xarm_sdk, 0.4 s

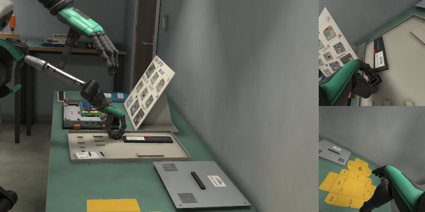R 438 -196 443, 0 0 -100, 100 0 0, 96, tips 15 -12 123, 21 106 124, 4 106 125, -13 107 122, -28 104 102. L 413 535 20, 3 3 -100, -81 -59 -4, 22, tips 15 -28 125, 24 -65 125, 6 -65 125, -10 -40 66, -21 -39 59. Base. Camera 650 -1222 658, -4 96 -27, 99 6 8
right.set_servo_cartesian([438.2, -195.5, 442.8, -180.0, 0.1, 90.0])
right.set_gripper_position(850)
right.move_thumb(15.0, -12.0, 123.1)
right.move_index(21.1, 105.6, 124.2)
right.move_middle(4.0, 106.3, 125.3)
right.move_ring(-12.5, 106.7, 121.6)
right.move_little(-28.1, 104.4, 102.2)
left.set_servo_cartesian([413.3, 535.1, 20.2, -177.6, 0.1, -54.1])
left.set_gripper_position(193)
left.move_thumb(14.9, -28.1, 124.5)
left.move_index(24.0, -65.1, 125.4)
left.move_middle(5.9, -64.6, 125.5)
left.move_ring(-9.8, -40.5, 65.8)
left.move_little(-21.1, -38.8, 59.4)
base.move(0.0, 0.0, 0.0)

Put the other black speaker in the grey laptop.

right.set_servo_cartesian([438.0, -195.4, 442.9, -180.0, 0.1, 90.0])
left.set_servo_cartesian([413.3, 535.1, 20.3, -177.5, 0.1, -54.1])
left.set_gripper_position(41)
left.move_thumb(16.6, -46.1, 119.6)
left.move_index(23.0, -58.6, 123.5)
left.move_middle(5.5, -57.4, 122.3)
left.move_ring(-9.8, -40.4, 62.8)
left.move_little(-20.1, -38.8, 56.4)
base.move(-0.1, 0.1, 0.0)
